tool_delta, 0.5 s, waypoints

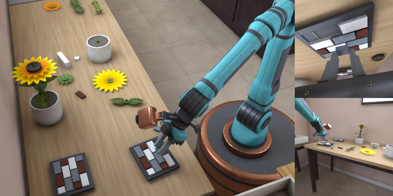R 42 946 722, -51 83 -20, 37 0 -93, 24. Camera 1017, 0 69 72, 100 0 0

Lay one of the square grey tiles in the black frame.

R528434508495500492498
